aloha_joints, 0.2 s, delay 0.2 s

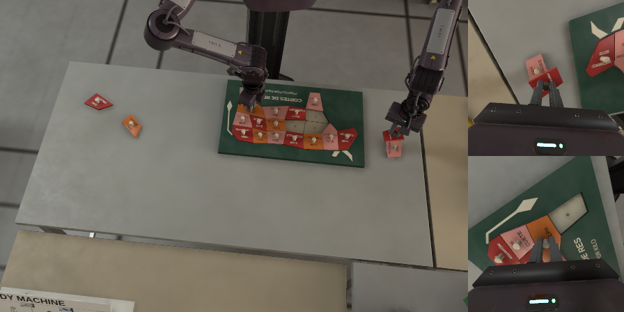R joints 85 33 -111 115 -69 -14 114, 357 -104 30, 0 0 -100, -83 55 0, 12. L joints 103 54 -125 84 -66 10 -91, 517 372 85, 0 0 -100, -51 -86 0, 12. Torso joints 745. Base. Camera 1201 -224 1345, -44 3 -90, 6 100 1
[1.796, 0.938, -2.174, 1.465, -1.160, 0.175, -1.585, 0.11, 1.479, 0.576, -1.944, 2.007, -1.212, -0.250, 1.988, 0.11, 0.745, 0.000, 0.000, 0.000]

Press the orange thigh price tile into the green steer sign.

[1.801, 0.886, -2.158, 1.748, -1.140, 0.071, -1.601, 0.00, 1.477, 0.577, -1.945, 2.003, -1.210, -0.249, 1.984, 0.28, 0.749, 0.000, 0.000, 0.000]
